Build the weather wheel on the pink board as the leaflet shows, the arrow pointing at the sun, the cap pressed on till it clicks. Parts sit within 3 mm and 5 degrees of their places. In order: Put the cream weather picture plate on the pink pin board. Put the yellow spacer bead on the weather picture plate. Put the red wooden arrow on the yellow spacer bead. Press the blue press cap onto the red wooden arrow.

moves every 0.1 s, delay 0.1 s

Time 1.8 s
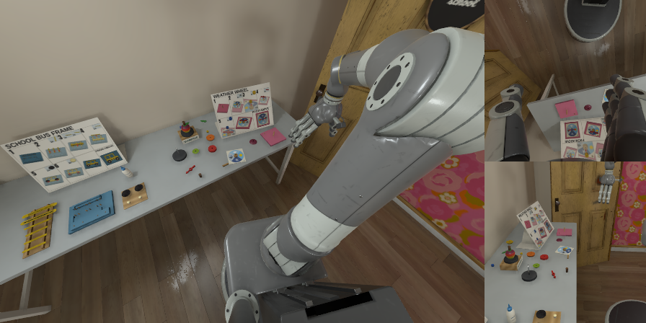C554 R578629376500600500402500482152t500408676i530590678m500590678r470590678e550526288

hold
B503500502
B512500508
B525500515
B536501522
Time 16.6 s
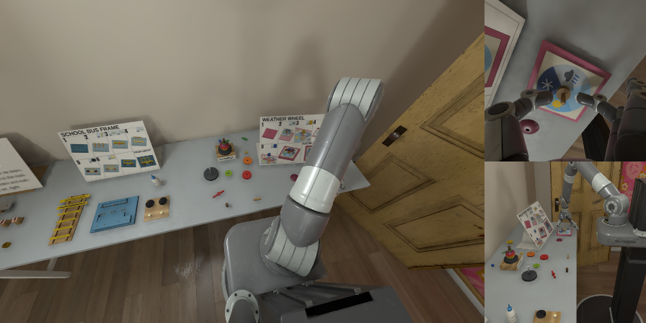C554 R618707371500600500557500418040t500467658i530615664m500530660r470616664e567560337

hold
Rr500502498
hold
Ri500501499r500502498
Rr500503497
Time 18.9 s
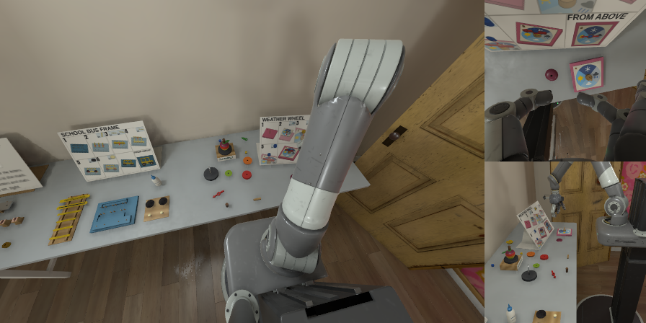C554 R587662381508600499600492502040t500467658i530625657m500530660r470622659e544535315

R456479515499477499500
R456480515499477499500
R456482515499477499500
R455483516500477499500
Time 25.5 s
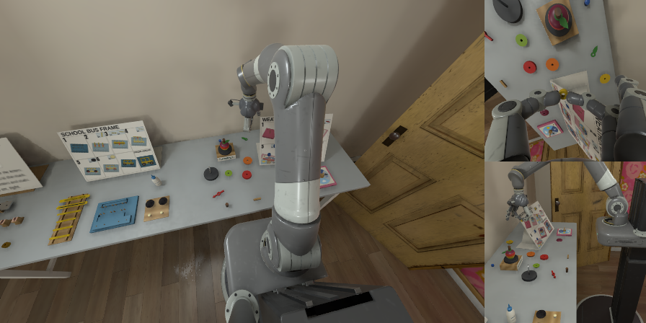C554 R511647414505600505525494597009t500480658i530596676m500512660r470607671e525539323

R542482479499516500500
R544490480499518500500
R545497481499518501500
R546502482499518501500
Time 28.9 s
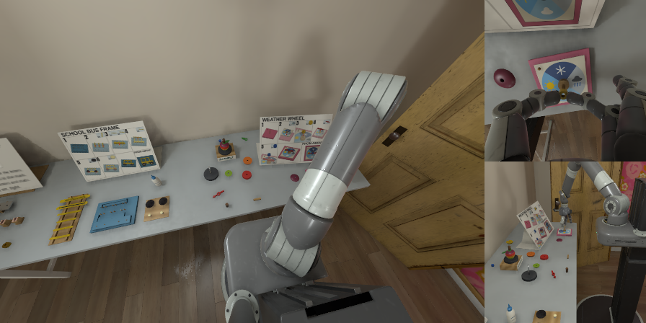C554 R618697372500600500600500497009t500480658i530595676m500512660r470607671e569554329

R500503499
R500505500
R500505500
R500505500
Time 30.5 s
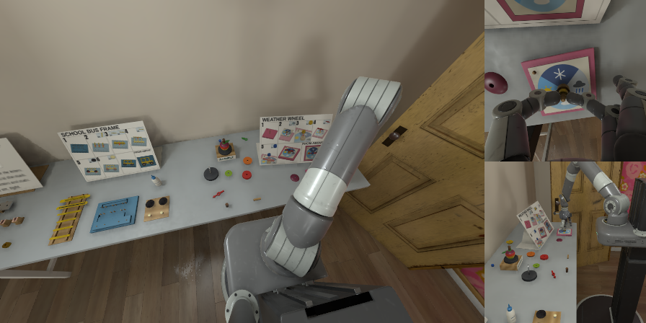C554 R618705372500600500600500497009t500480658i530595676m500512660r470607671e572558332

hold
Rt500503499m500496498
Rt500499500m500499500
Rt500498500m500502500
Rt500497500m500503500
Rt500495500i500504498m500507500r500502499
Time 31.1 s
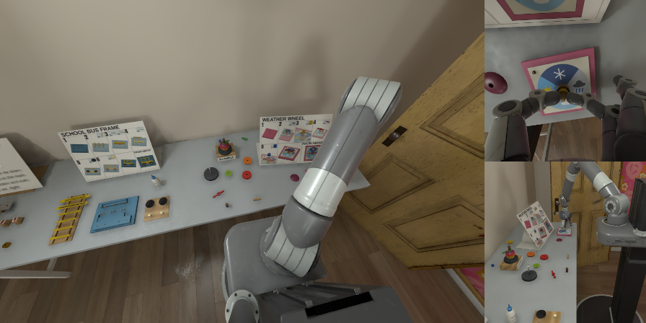C554 R618705371500600500600500497009t500479658i530595676m500512660r470607671e572558332

Rt500488500i500515492m500515500r500510493
Rt500488500i500517491m500516500r500509494
Rt500492500i500516490
Ri500515490r500506495
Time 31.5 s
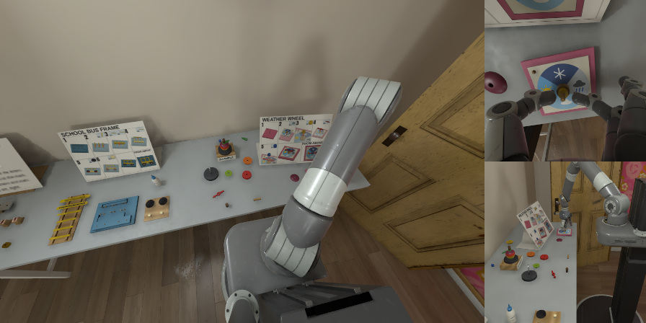C554 R618705371500600500600500497031t500470658i530606670m500525660r470614666e572558332

Ri500513491r500508494
Ri500509493r500508493
Ri500504496r500506495
Rr500503497
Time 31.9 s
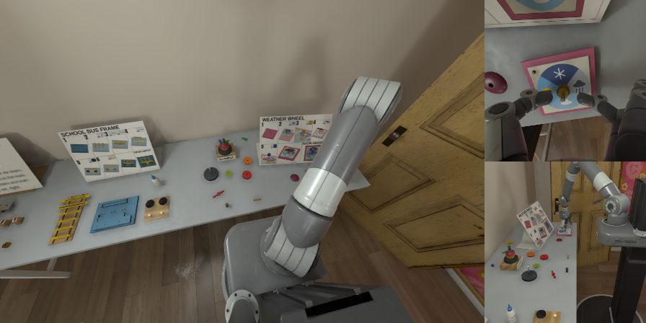C554 R618705371500600500600500497041t500467658i530622659m500531660r470622660e572558332

Ri500504496
Ri500503497
R500499500r500504497
R500497500
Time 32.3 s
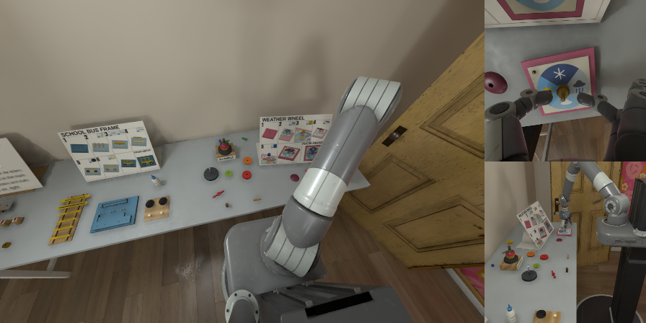C554 R618705371500600500600500497041t500466658i530621661m500531660r470622660e572558332

R500492500i500503497r500502498
R499485500i500503497
R492480498
R479477496i500503497
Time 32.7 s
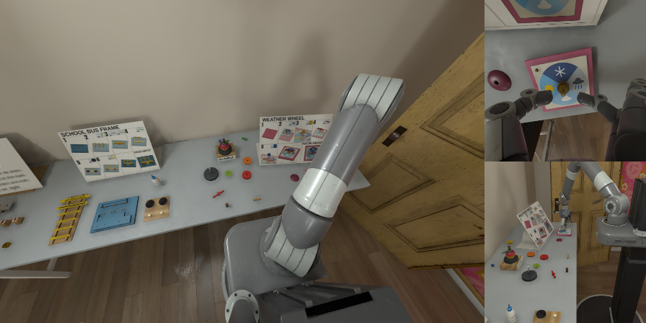C554 R618700371500600500600500497041t500466658i530619662m500531660r470625657e570556330

R464478494i500506495
R452483492500501500500e473476485
R444489490
R440493489499502501500i500503497
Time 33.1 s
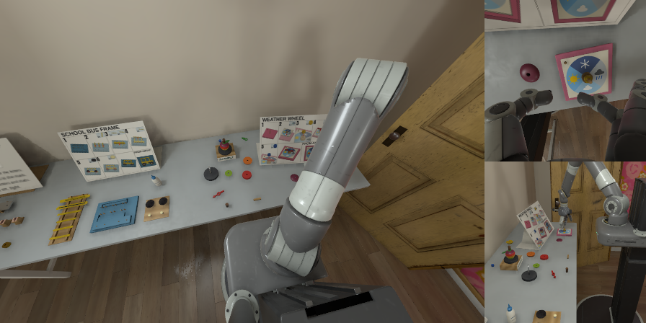C554 R597691368501600501600499496041t500466658i530623658m500531660r470624657e557543323

R438496490499502501500
R439498490
R439499489500501500500
R438500489500502501500
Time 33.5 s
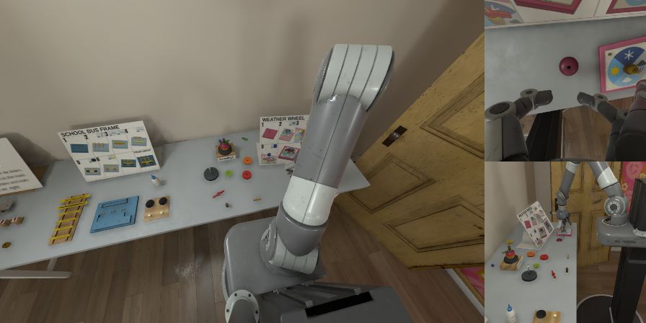C554 R573690364501600500600499494041t500466658i530624657m500531660r470624657e546538320

R438501489499502501500
R439502489
R439502489500501500500
R438502489500502501500
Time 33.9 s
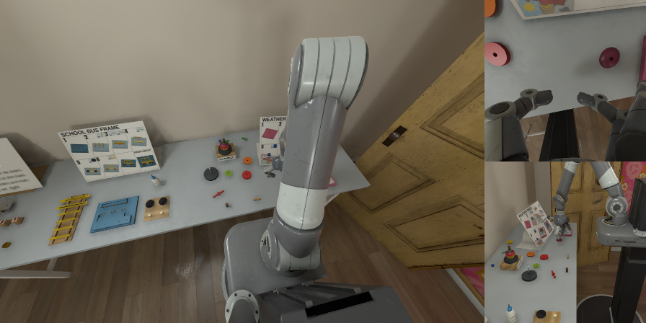C554 R545691359501600500600499491041t500466658i530624657m500531660r470624657e531534316

R438503489500502501500
R439504489
R439504490500501501500
R439504489500502501500
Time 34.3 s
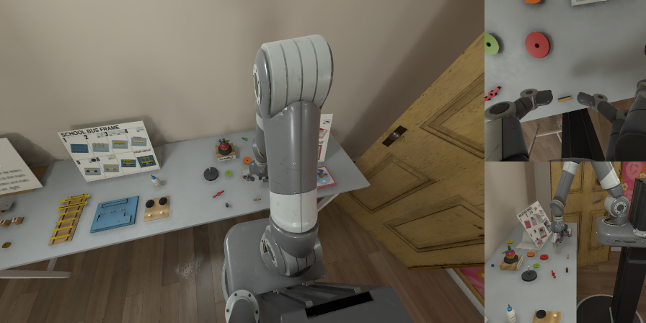C554 R518692354501600500599499488041t500466658i530624657m500531660r470624657e517534312

R439505489500502501500e471505494
R438507490e470507495
R440509490500501501500e468509495
R443510489500502501500e467511495
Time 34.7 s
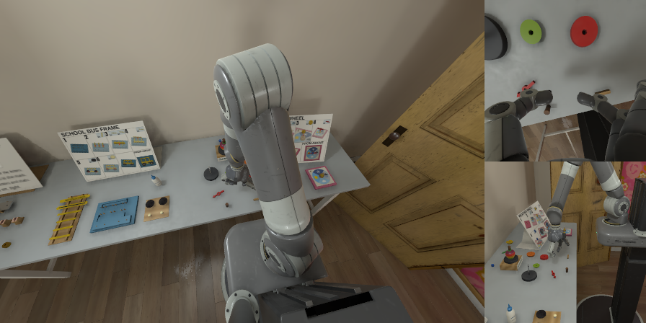C554 R490695350500600500599500486041t500466658i530624657m500531660r470624657e502536309

R449513490e469513498
R457517493e472515502
R470519495e479515506
R485519498e487514510
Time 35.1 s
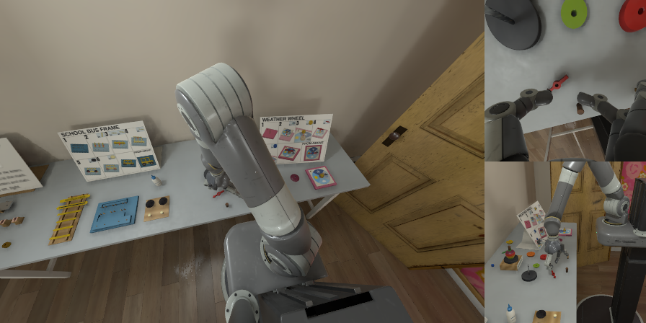C554 R469702346500600500599500484041t500466658i530624657m500531660r470624657e488542308

R496515500e494510511
R500508500e499505508
R501504500500500500500e501502505
Re501501502
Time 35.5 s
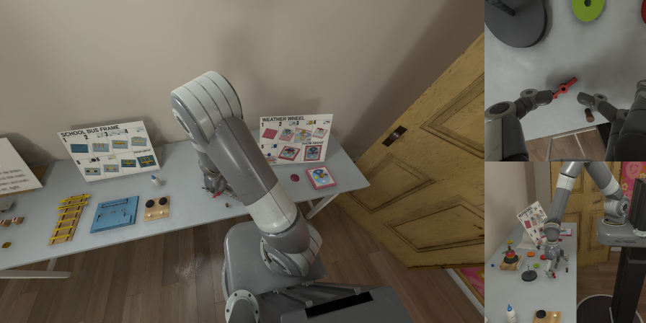C554 R467707346500600500599500484041t500466658i530624657m500531660r470624657e483547311

hold
hold
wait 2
R500502500500501500500t500506500m500495500
R500505500500502501500
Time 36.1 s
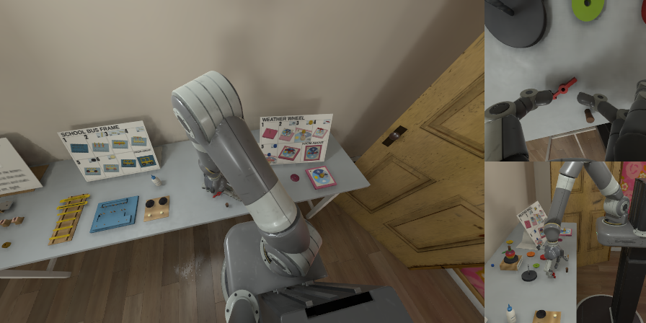C554 R467707346500600500599500484041t500466658i530624657m500531660r470624657e483547312

R500507499m500495500
R501509499t500504500m500495500
R500508500m500495500
R499507500t500503500m500495500
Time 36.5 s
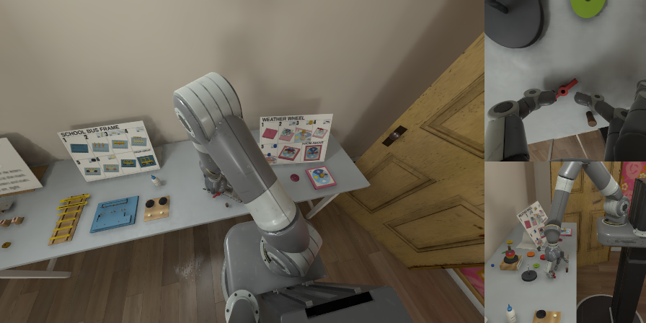C554 R467710346500600500598500482030t500472658i530624657m500525660r470624657e483549314

R500505500t500503500m500495500
Rt500504499m500495500
R500501500t500504499m500495500
Rt500504499m500495500
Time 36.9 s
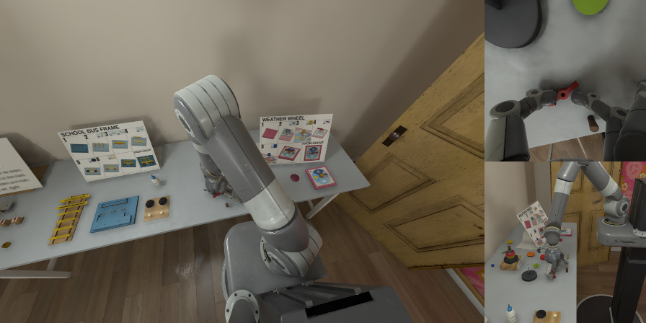C554 R467713346499600500598500482021t500475659i530624657m500519660r470624657e482550316

Rt500504500m500495500
Rt500504500m500495500
Rt500500499m500498499
Rt500501498i500497503m500495497r500497502
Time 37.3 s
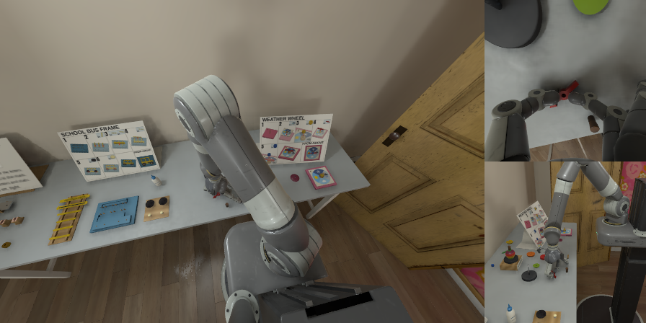C554 R467713346499600500598501482013t500478659i530624657m500515661r470624657e482550316

R500500500t500502498i500493506m500495496r500493506
R500498500t500504499m500495498r500493506
R500495500t500504498i500493505m500495498r500492506
R501489500t500505498i500492506m500494498r500492506
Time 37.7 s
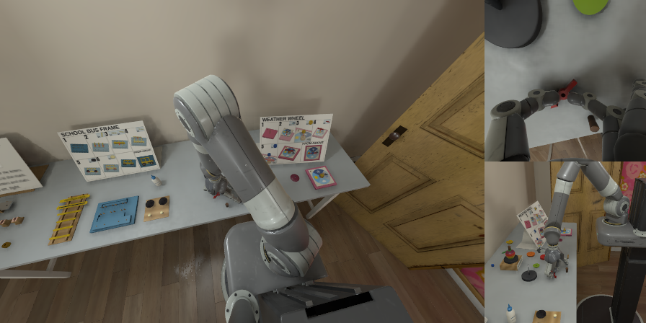C554 R467712346499600500598501482012t500478658i530619662m500514660r470619662e482550316

R503482500t500505498i500492506m500492497r500492506
R511475502t500506497i500492505m500491496r500492505
R522472504500501500500i500492505r500492505
R537474507500503500500i500492505r500492505
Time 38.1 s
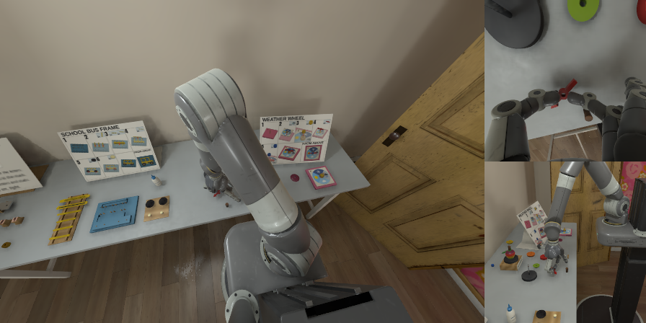C554 R469705346499600500598501482012t500479658i530610668m500514661r470610668e486545311

R550479509500505499500i500492505r500492505
R557485510499507499500
R559488510499508500500
R561491511500507500500
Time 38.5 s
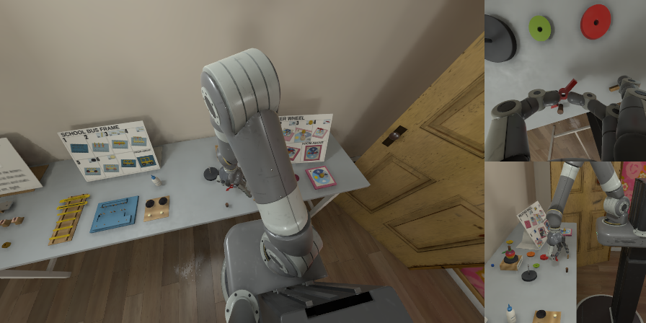C554 R489695350499600500597501475012t500479658i530601674m500514661r470601674e500536308

R561493511500507499500
R561495511500508499500
R561496511500508499500
R561497510500507499500
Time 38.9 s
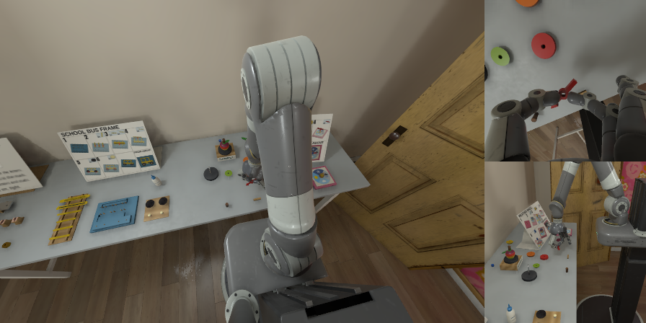C554 R516691354499600500593501464012t500479658i530600675m500514661r470599675e514533311

R561497510500507499500
R561498511499508499500
R561499511500508499500e528505512
R561499511500507499500
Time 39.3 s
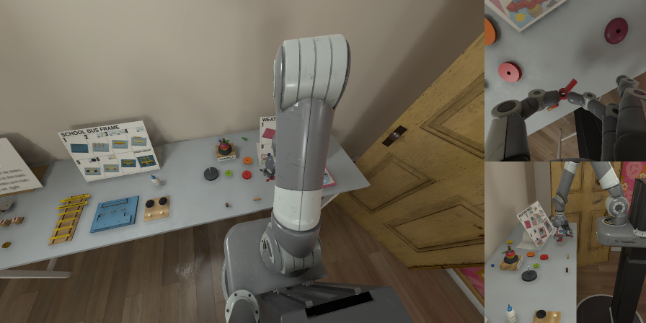C554 R544690359499600500589501454012t500479658i530600675m500514661r470599675e526534315

R562498510500507499500
R561499511500508499500
R561500511500508500500
R561501511500507500500
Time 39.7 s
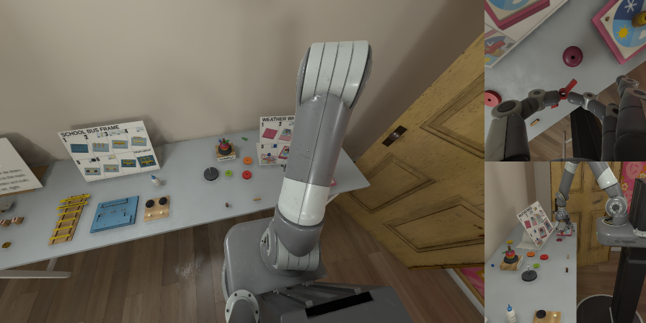C554 R571690363500600500583500444012t500479658i530600675m500514661r470599675e538538321

R561501510500507499500
R559502510500507499500
R556503510501506499500
R550505509501505499500
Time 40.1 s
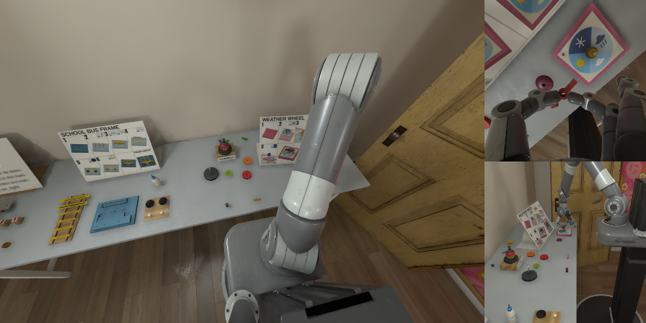C554 R602691368500600499575500434012t500479658i530600675m500514661r470599675e554547329

R541508507
R527511504
R514512502
R505509501
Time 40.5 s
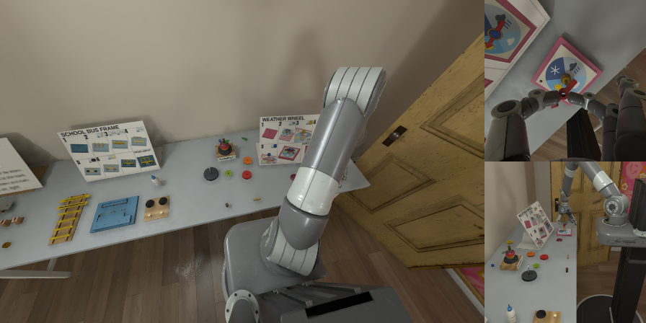C554 R617695371500600499573500432012t500479658i530600675m500514661r470599675e562554333

R501506500500501500500
hold
hold
R499499500501500499500
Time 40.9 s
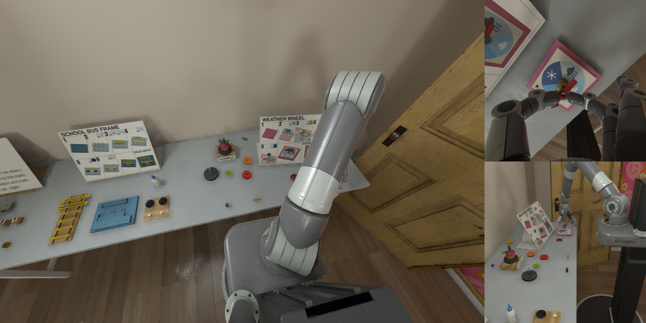C554 R618697371500600499572500431012t500479658i530600675m500514661r470599675e563555334

hold
hold
hold
hold
R500501501e504501499
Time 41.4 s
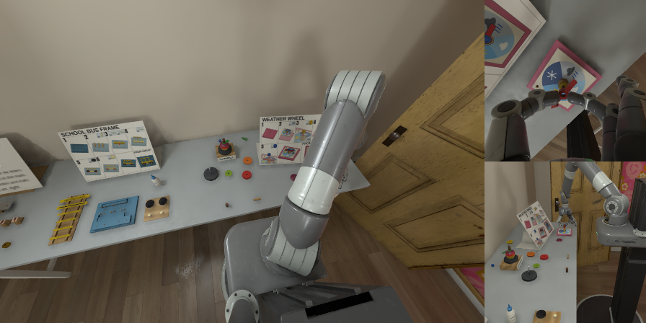C554 R618697371500600500572500431012t500479658i530600675m500514661r470599675e562555334

R499503501
R500504500500499500500
R500504500
R500504500
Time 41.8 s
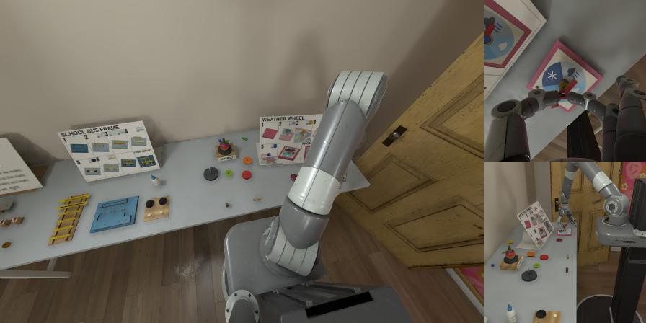C554 R618698371500600500573500431012t500479658i530600675m500514661r470599675e564555334

R500505500
R500505500
R500505500
R499504500
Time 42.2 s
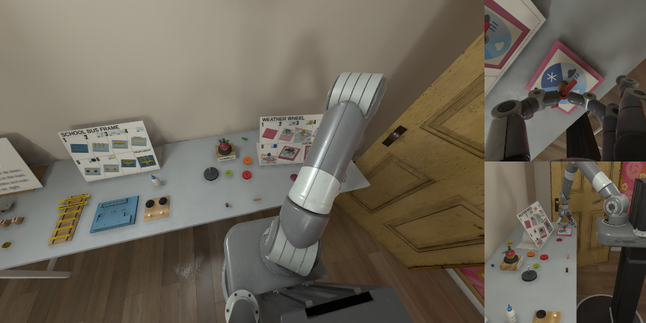C554 R618700371500600500573500432012t500479658i530600675m500514661r470599675e564556334

R499504500
R500504500
R500504500
R500503500
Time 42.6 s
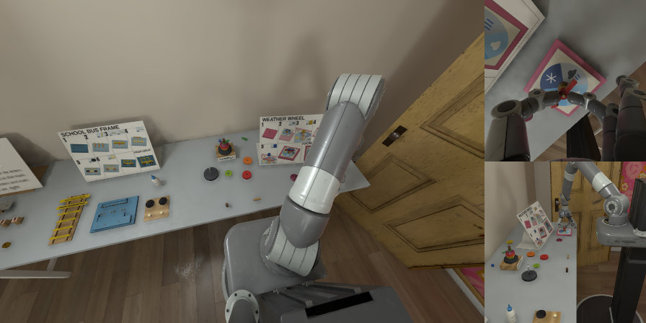C554 R618702371500600500573500432012t500479658i530600675m500514661r470599675e565557335

hold
hold
Rt500503499m500496498
Rt500499500m500499500
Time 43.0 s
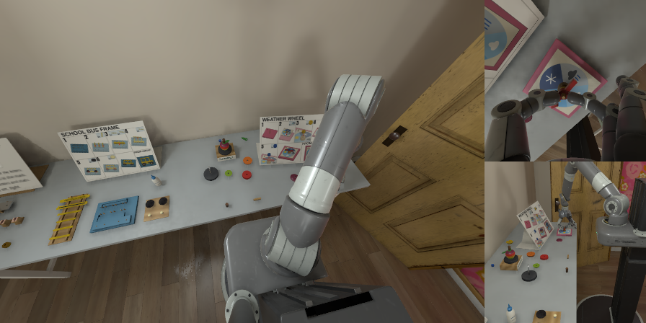C554 R618703371500600500573500432012t500479658i530600675m500514660r470599675e565558335

Rt500498500m500502500
Rt500497500m500503500
Rt500496500m500505500
Rt500492500i500507496m500510500r500507496
Rt500489500i500515491m500515500r500514491
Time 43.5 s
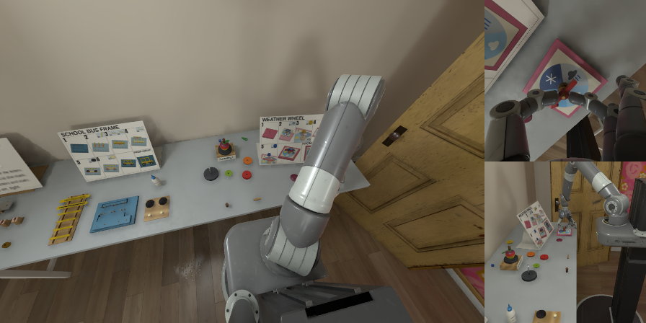C554 R618703371500600500573500432017t500476658i530600675m500516660r470599675e565558335

Rt500493500i500519487r500519487
Rt500496500i500516488r500517487
Ri500510492r500512490
Ri500509492r500508494
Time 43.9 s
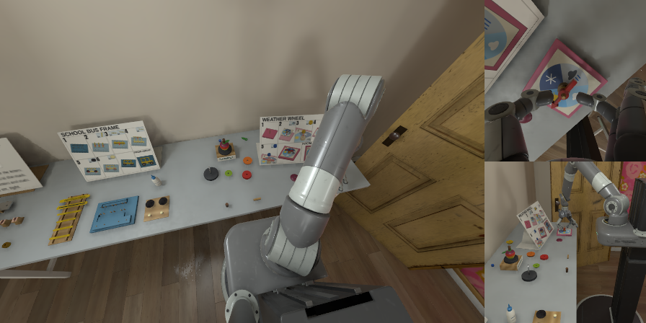C554 R618703371500600500573500432039t500468658i530616665m500530661r470616664e565558335

Ri500508493
Ri500505496
Ri500504496
Ri500501499
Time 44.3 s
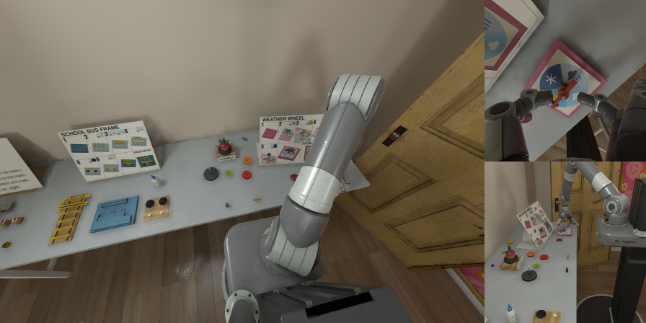C554 R618703371500600500573500432041t500467658i530624658m500531661r470624657e565558335

R500499500r500501499
R500497500r500501499
R500492500
R499485500
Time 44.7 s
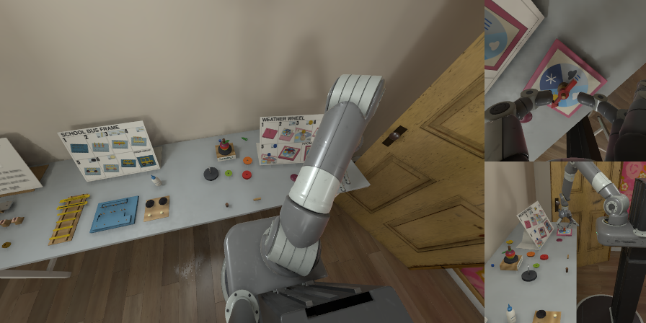C554 R618702371500600500573500432041t500467658i530625657m500531661r470624658e565558335

R496476502500499500500
R490468504499497501500r500502498
R482462509499491501500
R472460514499484500500
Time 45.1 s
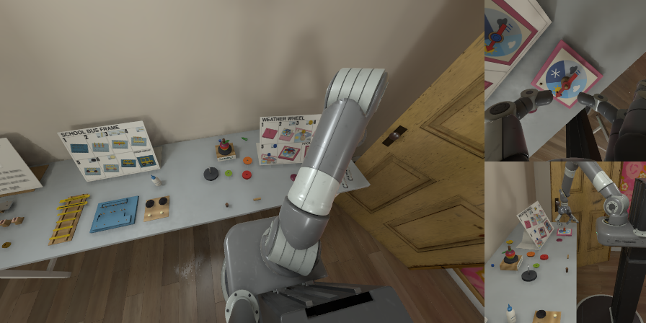C554 R616692372500600500574500433041t500467658i530625657m500531661r470623658e560552332

R463460517499475500500
R458461520499468501500
R455463521498463501500
R454465522498461501500
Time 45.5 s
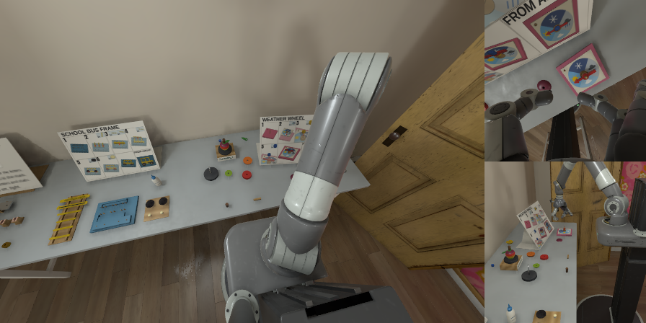C554 R601674379500600500593500464041t500467658i530625657m500531661r470623659e550542324

R453465523498461501500
R453464523498462500500
R454464522499462500500
R453465522499461500500
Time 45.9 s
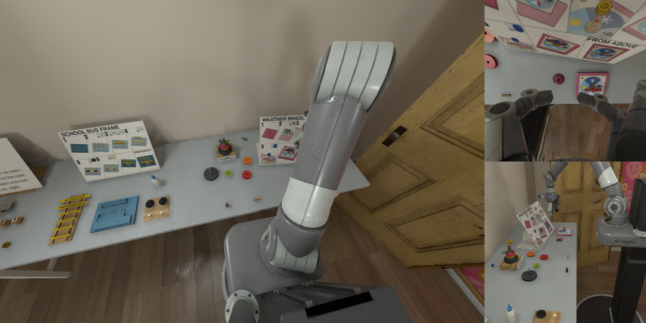C554 R578656391502600498595499530041t500467658i530625657m500531661r470623659e541535315

R453465522498462500500
R454466522498462500500
R452469523499462500500
R450473524499462500500
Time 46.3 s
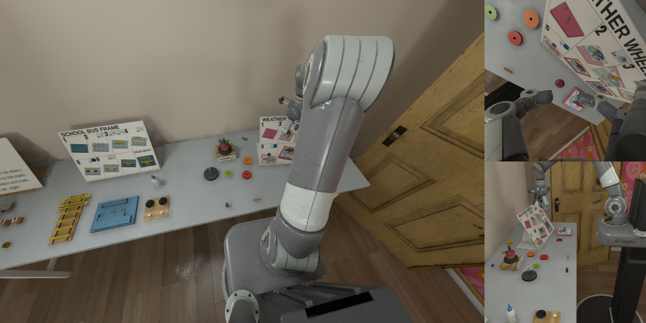C554 R557641400504600498561499579041t500467658i530625657m500531661r470623659e536533313

R448482524499462500500
R446494526499462499500
R446508526500462499500
R448520524500462500500
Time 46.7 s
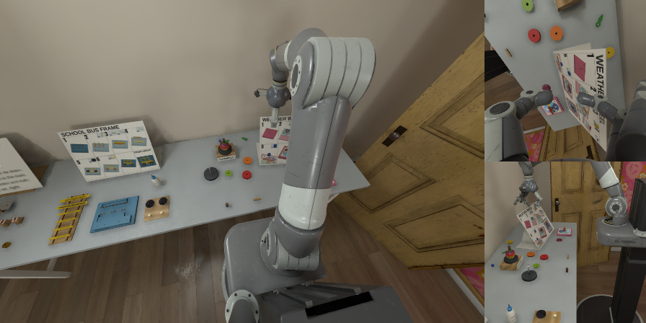C554 R537634410506600499513500599041t500467658i530625657m500531661r470623659e532535317

R452529522500462500500
R454535522501462499500e494519526
R455538521502462499500
R456538521502462500500
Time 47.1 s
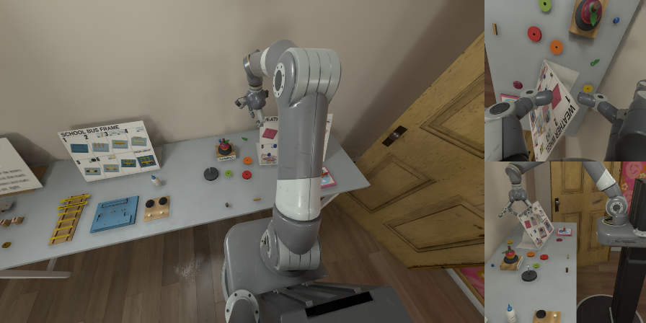C554 R514646421507600502455501589041t500467658i530625657m500531661r470623659e528543328

R456538520501462500500
R456538521501462500500
R455538521502463501500
R456538521502464501500
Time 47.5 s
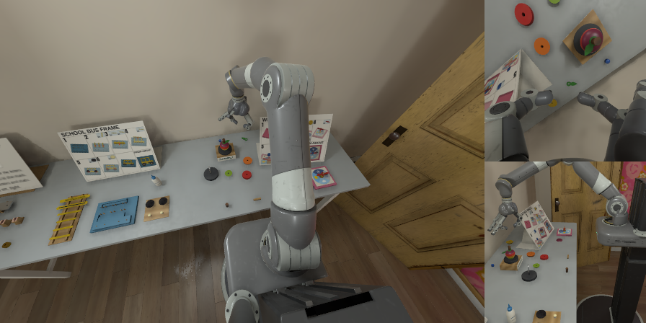C554 R495663430505600506413501549041t500467658i530625657m500531661r470623659e524555341

R457539521502469501500
R456539521502476501500
R458540521502484500500
R462542519502491500500
